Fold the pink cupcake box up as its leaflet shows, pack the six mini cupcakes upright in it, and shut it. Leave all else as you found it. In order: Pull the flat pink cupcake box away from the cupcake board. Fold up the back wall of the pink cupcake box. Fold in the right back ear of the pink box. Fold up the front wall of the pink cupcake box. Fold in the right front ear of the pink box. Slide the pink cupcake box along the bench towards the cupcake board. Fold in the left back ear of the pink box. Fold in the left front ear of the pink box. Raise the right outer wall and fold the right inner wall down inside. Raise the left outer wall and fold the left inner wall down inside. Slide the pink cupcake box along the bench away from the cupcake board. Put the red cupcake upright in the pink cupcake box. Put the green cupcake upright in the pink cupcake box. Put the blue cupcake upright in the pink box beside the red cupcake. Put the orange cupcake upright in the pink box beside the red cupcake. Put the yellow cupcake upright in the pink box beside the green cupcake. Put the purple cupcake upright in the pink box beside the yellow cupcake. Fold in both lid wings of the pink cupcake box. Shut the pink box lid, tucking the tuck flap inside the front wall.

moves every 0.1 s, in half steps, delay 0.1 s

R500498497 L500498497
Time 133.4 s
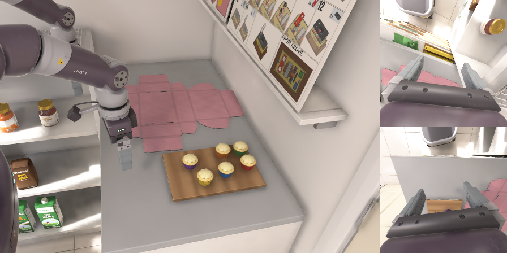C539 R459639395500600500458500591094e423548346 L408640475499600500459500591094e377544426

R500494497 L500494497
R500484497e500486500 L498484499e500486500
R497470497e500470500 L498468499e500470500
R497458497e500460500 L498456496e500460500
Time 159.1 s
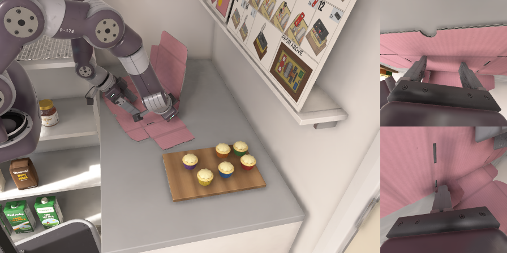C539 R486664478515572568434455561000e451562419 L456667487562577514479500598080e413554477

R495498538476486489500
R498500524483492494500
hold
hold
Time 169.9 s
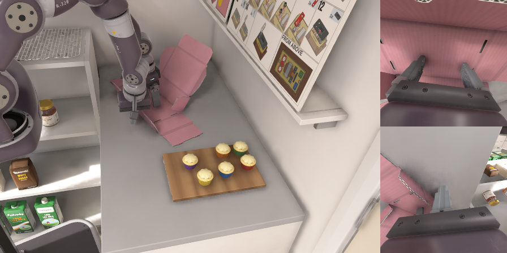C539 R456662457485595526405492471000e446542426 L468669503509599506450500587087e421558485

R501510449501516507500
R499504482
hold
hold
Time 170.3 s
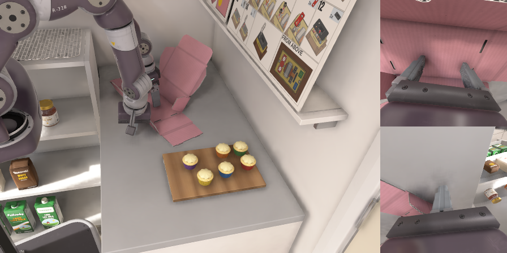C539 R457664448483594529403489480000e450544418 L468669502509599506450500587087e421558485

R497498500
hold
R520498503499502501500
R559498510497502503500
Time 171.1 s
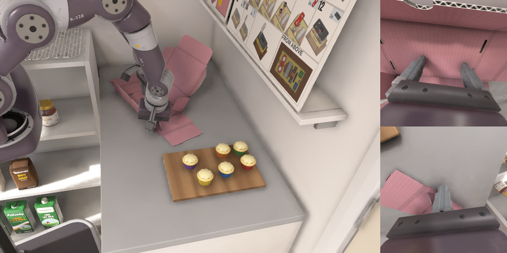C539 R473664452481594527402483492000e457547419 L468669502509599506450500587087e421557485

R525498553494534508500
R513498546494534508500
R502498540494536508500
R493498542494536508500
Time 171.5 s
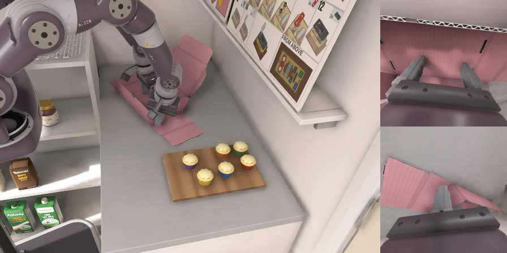C539 R478664462481595527405476518000e458552423 L468669502509599506450500587087e421557485

R485498545494534508500
R479498542495534510500
R474498536495534510500
R467498532495534510500
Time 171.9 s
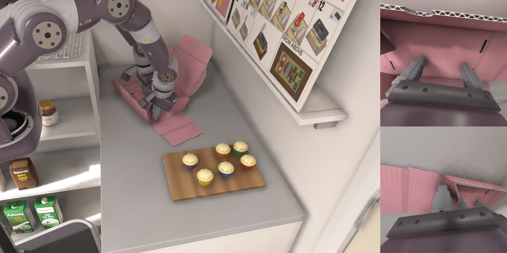C539 R475664471482595527414471543000e456553429 L468669502509599506450500587087e421557485

R471500522496526507500
R484500509498512504500
hold
hold
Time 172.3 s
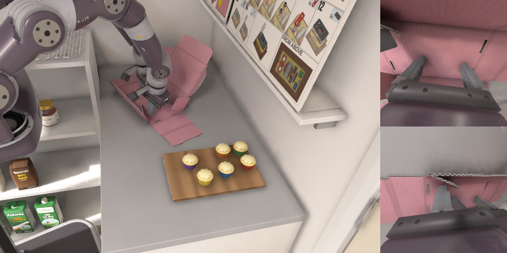C539 R470664475482595527423469556000e453552432 L468669502509599506450500587087e421557485

hold
R516460493
R531422487500500500510 L496502498500500500476
R538410473499500499508 L501468504
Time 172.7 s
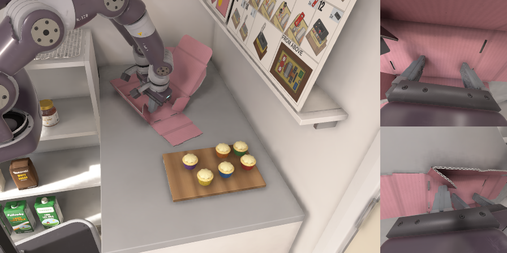C539 R473659474482594528423469556000e453550431 L468669502509599506450499587087e421557485

R535416459499500499514 L507432510499500501477
R523428440496506496500 L498426507499514501500
R513444424492512491514 L483446500500528503500
R500466412488518487500 L476464495501534504500
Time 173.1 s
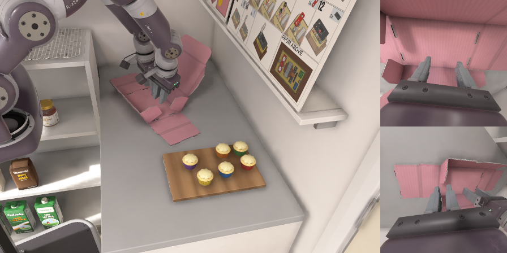C539 R479642464485595527424472559028e451537422 L468658504508600505456499590061e418550485

R488484409485524484512 L476472495501536504500
R486492409482526484500 L476476495501536504500
R485494415482524484500 L476478495501536504500
R489496447490514490500 L476480495501536504500
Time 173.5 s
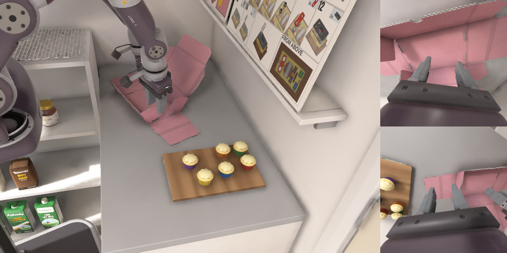C539 R478639445500598518434487574040e445526413 L463652503506600504482498598061e414544485

R495498480496504496500 L475484494501536504500
L476488495500536503500
L478490494500536503500
L476492492500534503500
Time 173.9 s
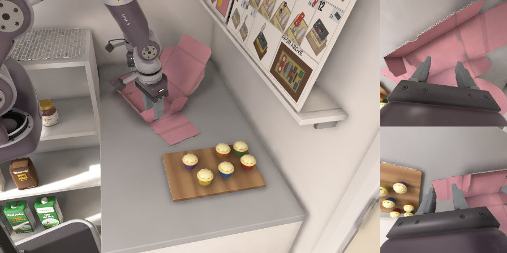C539 R477639441504599515436491577040e443523411 L458649502505600502510497599061e411539484

R496498498 L476494492500534503500
L476494492500536503500
L478496491500536503500
L478498491500536503500
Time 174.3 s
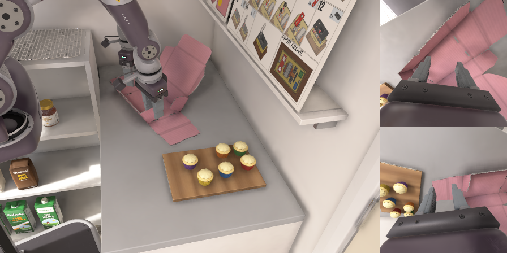C539 R477639441504599514436491577040e443523411 L453647500503600501536498593061e409537484

L479498492501536501500
L476498492501536501500
L476496492500534503500
L476496492500534503500
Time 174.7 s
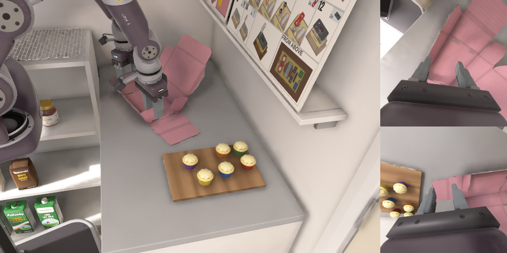C539 R477639441504599514436491577040e443523411 L449647498502600501560498580061e407535483

L478498494499536501500
L476498492499536501500
L479498492500532503500
L487498495501520501500
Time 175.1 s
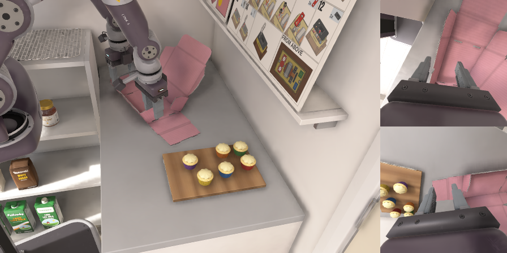C539 R477639441504599514436491577040e443523411 L444647497501600500579500561061e405533483

hold
L497498500
hold
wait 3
R497498497
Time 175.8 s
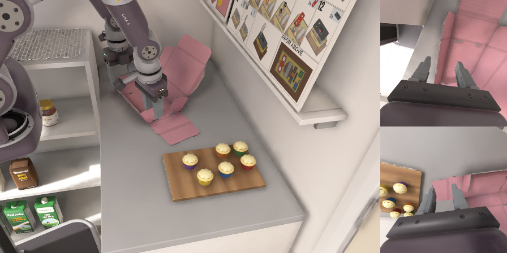C539 R477639441504599514436491577040e443523411 L443647497500600500583500556061e405532482

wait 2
R497498500
hold
L494516500500502500500
L489548500
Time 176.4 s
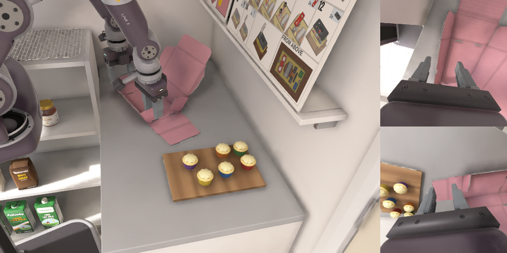C539 R477639441504599514436491577040e443523411 L443647497500600500583500556061e405532482

L493572496500502500500
L502578487
L506566486501500499489
L503542492
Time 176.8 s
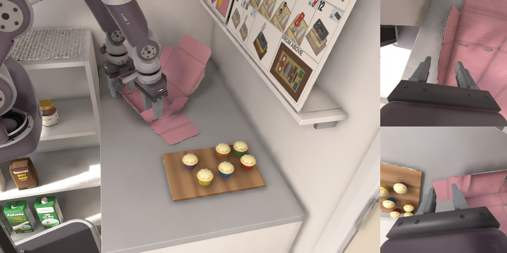C539 R477639441504599514436491577040e443523411 L443661496499600500584501555061e411542484

L503518500499500499474
L510500507
L512496510500500500475
L512496510
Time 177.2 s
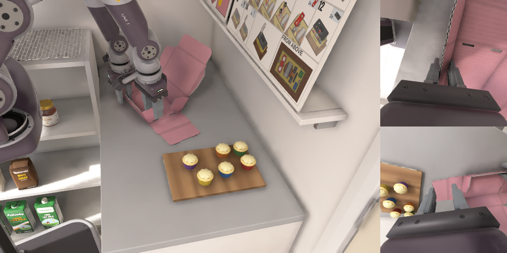C539 R477638440504599514436491577040e443523411 L444666495500600500583500555024e413546485

L508500506
hold
hold
hold
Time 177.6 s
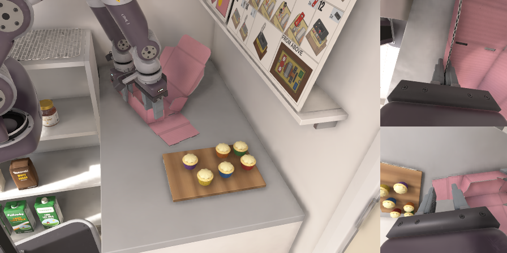C539 R477639441504599514436491577040e443523411 L446666497500600500583500555007e414547485

L497500500
L496500504 B499499499
L495500510 B498498497
L494500514500498500500 B498496496
L491500517 B497495494
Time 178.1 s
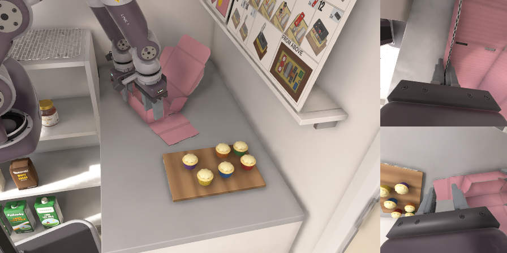C539 R477639439504599514437491577040e443523410 L446666497500600500584500555007e414547485

L491500520500496500500 B496494493
L490500524500496500500 B495494492
L488500528500496500500 B495493490
L486500534500496500500 B494491489
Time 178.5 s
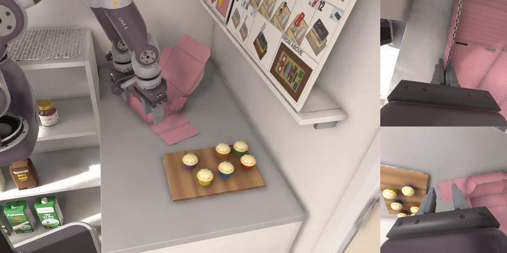C539 R477639433504599514438491578040e442523405 L446666497500600500583500555007e414547484

L487500538500496500500 B493490488
L486500540500494500500 B492490487
L485500541500494500500 B492489486
L483500544500494500500 B492488485
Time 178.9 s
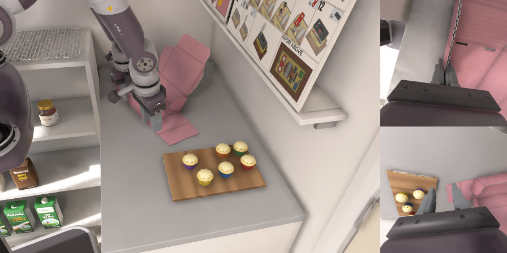C539 R477639424505599514441491581040e441523397 L446666497500600500583500555007e414548483

R499498499 L484500547500494500500 B491488485
L483500549500494500500 B491487484
L482500551500492500500 B491487484
L482500553500492500500 B490487483
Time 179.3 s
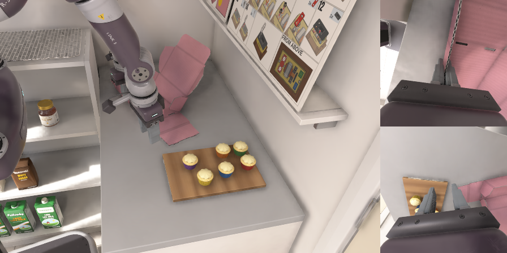C539 R476638412506599514445491583040e440523387 L446666497500600500583500555007e414548480

L482500553500494500500 B490487483
L480500553500494500500 B490486483
L482500552500494500500 B490486483
L483500552500492500500 B490487483
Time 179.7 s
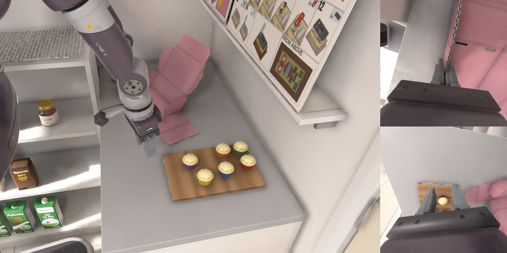C539 R475638399506599514450491586040e437523376 L446666497500600500584500555007e414549477

L483500550500492500500 B491487483
L482500549500494500500 B491487484
L484498547501494498500 B491487485
L484498545501494498500 B491488485
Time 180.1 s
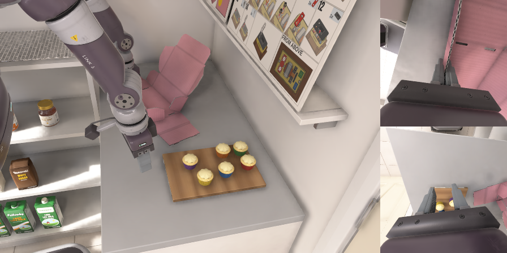C539 R474638386507599513454491588040e434523365 L446666497500600500583500555007e414551474

L484498542500494500500 B492489486
L485498541 B493490487
L487500539500496500500 B493490488
L488500535500494500500 B493491489
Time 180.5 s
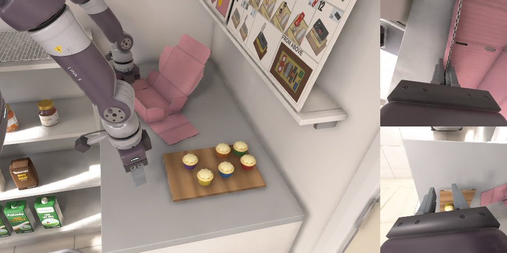C539 R472638376507599513458491590040e431523356 L446666497500600500584500555007e413552472

L488498528 B494492490
L490498524500496500500 B495493491
L493498524 B496494492
L493498519500498500500 B497495494
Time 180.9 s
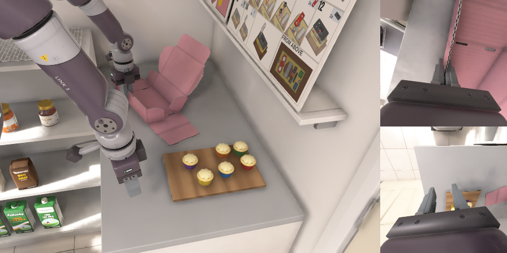C539 R470638368508599513460491591040e429523350 L446666497500600500583500555007e412554469

L495498513 B497496495
L496500507
L496498502 B499499498
hold
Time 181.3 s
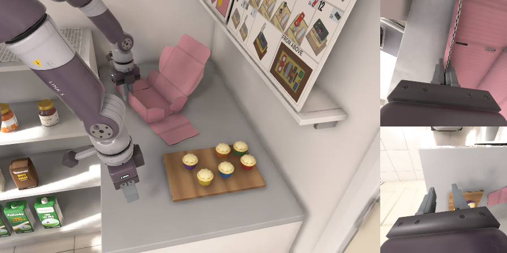C539 R469638365508599513462491592040e428523347 L446666497500600500584500555007e412554469

hold
hold
L478498502500512500500
L456498505500526500500
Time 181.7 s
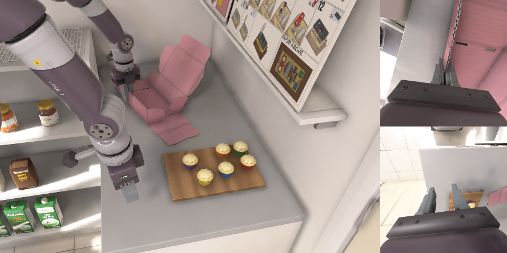C539 R469638365508599512462491592040e428523346 L446666497500600500584500554007e412554468

L448498507500530500500
L450498504500530500500
L456498496500530500500
L462498481499528502500
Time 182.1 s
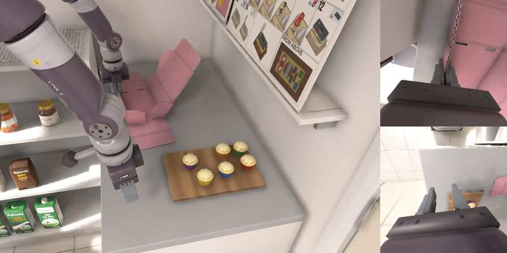C539 R469638365508599512462492592040e428523346 L436666498501600500595499533007e407551470

L475498451501526503500
L486500423502522501500
L494498409500512500500
L498498402
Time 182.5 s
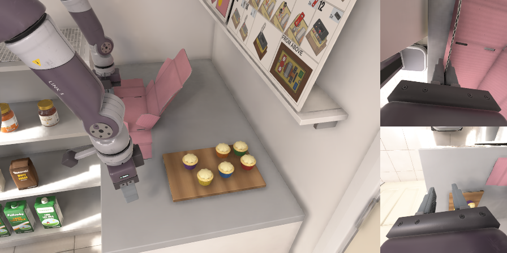C539 R469638365508599512462492592040e428523346 L431666487500600501599499515007e406547466

L501500400499496502500
L501500400499494502500
L503500401498494499500
L508500401498494499500
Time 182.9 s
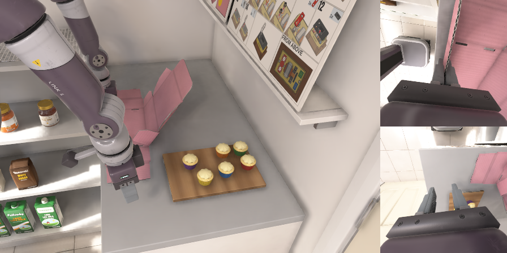C539 R469638365508599512462492592040e428523346 L432666466500600501598500518007e410543454

L510500400497494501500
L515500400497496501500
L517500400497496501500
L519500401
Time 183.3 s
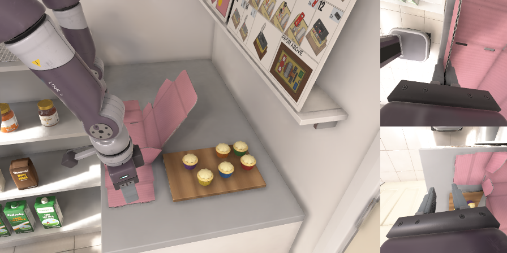C539 R469638365508599512462492592040e428523346 L435666445500600501598499521007e414541440

L519500401497498501500
L519500401497498501500
L519500401497496501500
L520500408
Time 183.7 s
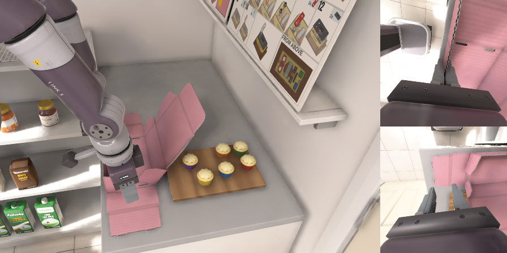C539 R469638365508599512462492592040e428523346 L439666424500600501597500523007e416542425

L512500442
L505500480
hold
L500500500
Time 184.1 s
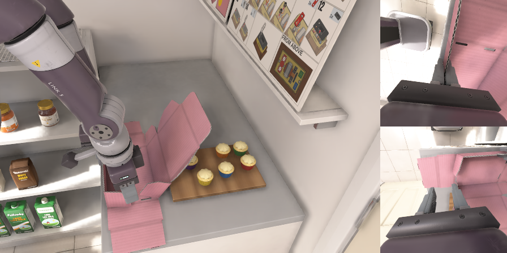C539 R469638365508599513462491592040e428523346 L441666414499600501597500524007e417543416

L502500501
L511500501
L519498504
L514498503
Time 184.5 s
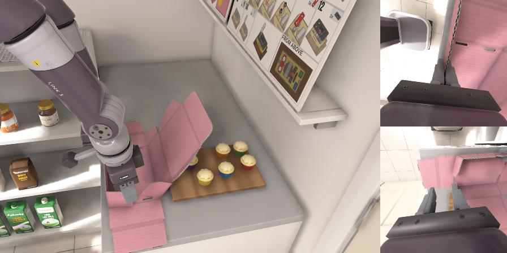C539 R469638365508599513462491592040e428523346 L443666414499600501597500524007e417543416

L503500502498500499529
L492502502498502499500
L486494504500504500533
L485454506
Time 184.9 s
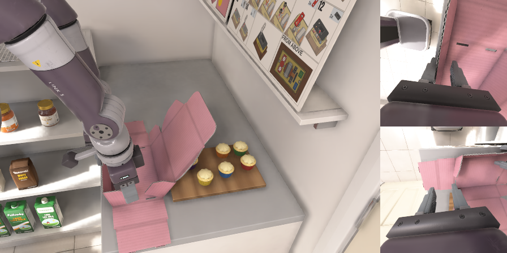C539 R469638365508599513462491592040e428523346 L443666415500600500597500523050e418543417

L488416509498498499495
L494414519494488499500
L499432530491478500495
L505458535489470499500
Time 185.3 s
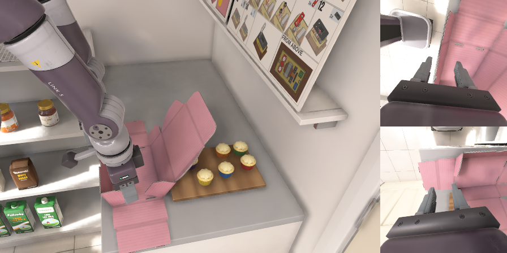C539 R469638365508599513462491592040e428523346 L442651418501600497596500528050e410532420

L508480534488466498495
L510490531487464499500
R499498506 L510490531487464499495
R500502541496506500500 L510490531488466498500
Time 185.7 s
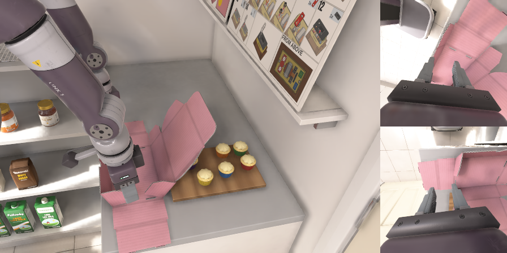C539 R469639365508599513462491592040e428523346 L444647425504599488586503552040e407529427

R499506580494514499500 L508492530488466498495
R501508599492516498500 L509494533486464497500
R501510599492516498505 L511494534486464497495
R502524595494514499500 L512494532487466499500
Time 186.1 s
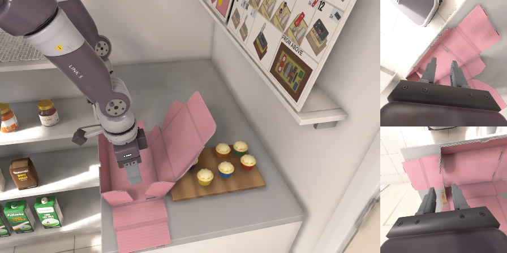C539 R470640382509599506471497596040e428526356 L446645432510597480569508572030e405529434

R502540586496512500512 L514494528487466499495
R503562568 L517496528484466500500
R506582551501502498505 L518500526481468501495
R504594534 L520502525480470503500
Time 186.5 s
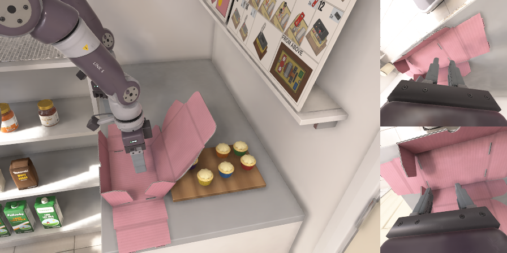C539 R470651399510600502477500597061e430537370 L450645439516595472548517586020e405531441

R501594519 L523504524480470503495
R499572506 L525504525479470504500
R500544500 L523504524479470504495
R499520497 L524504523477470503500
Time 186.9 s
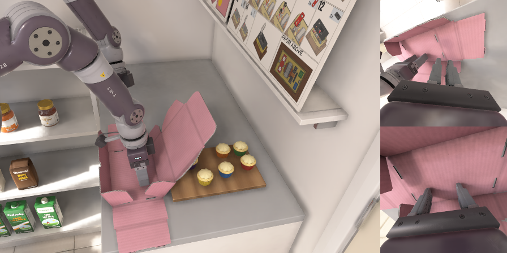C539 R471668403510599502478500597060e435552377 L455646445521590461527533591010e407535448

L526504524477470503497
R497514496 L526506526479470504500
L528506527479470504495
L535504527478470502500
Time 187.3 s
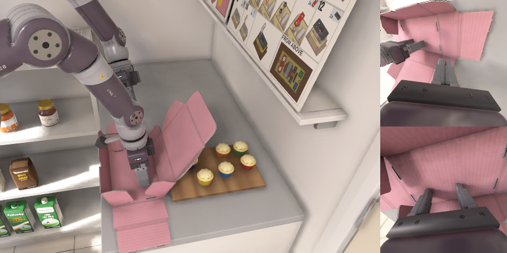C539 R471669403510599502478500597060e435553377 L461647450527584452505548587000e410542455

L543506526477470501500
L565508527476474498500
L585516525478478494500
L592532508481484494500
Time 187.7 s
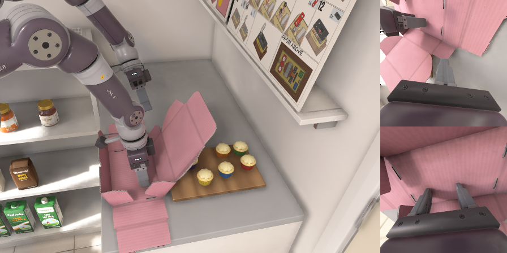C539 R471669403510599502478500597060e436553377 L473649456538575445488563577000e413551462

L586544491484490496500
L563542482
R497514496500500500500e502512501 L540534481497498498500e530542496
Re503514502 L529528482e527530497
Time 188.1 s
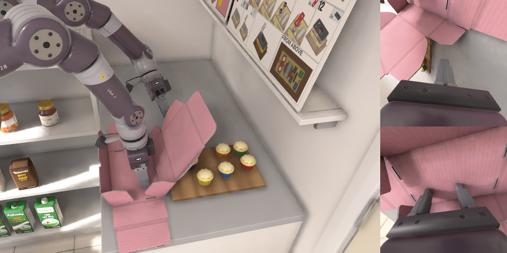C539 R471669403510599502478500597060e435553377 L488658455542568441484570569000e421569464

L529528482497500498500
L526526482
L514516487
Le511498504
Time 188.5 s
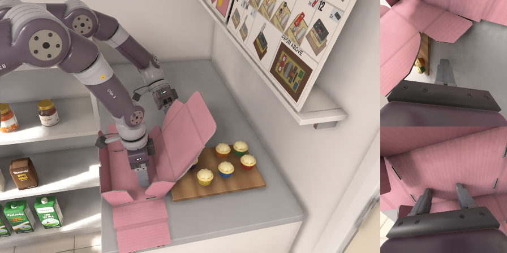C539 R471669403510599502478500597060e435553377 L494664452542567439484572568000e425577463

Le510492506
L500500500
L500500500
L495498497
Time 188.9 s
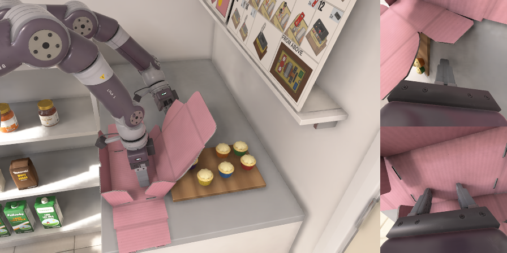C539 R471669403510599502478500597060e435553377 L494665452543567439484572568000e426578462

L471498491
L446500486
R497512496 L434500491502500501500
L431500496503500499500
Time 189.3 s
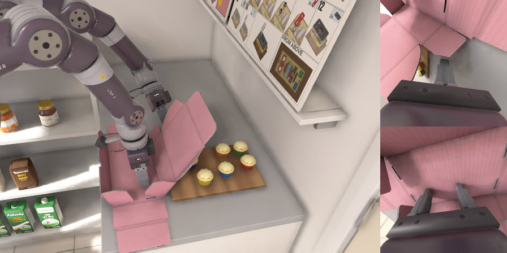C539 R471669403510599502478500597060e435553377 L486665450543567439484572568000e424573463

L436500487504498500500
L439502470506498501500
L447508452511500501500
L461512439517498503500
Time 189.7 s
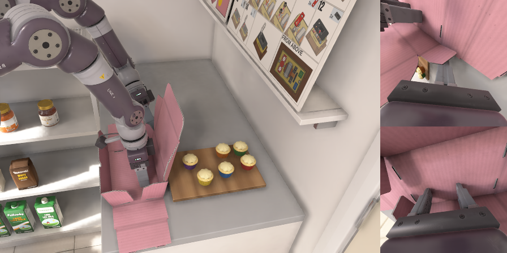C539 R471669403510599502478500597060e436553377 L473663447545569443484569571000e420563463

L480506445521498503500
L487500454523498504500
L491498458523498504500
L494498458523500504500
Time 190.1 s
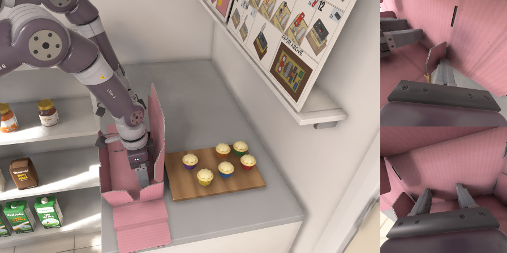C539 R471669403510599502478500597060e435553377 L469665436545578456481556580000e420556453

L505498446522502506500
L511494440520502505500
L487466465512502502500
L456438501504502505500
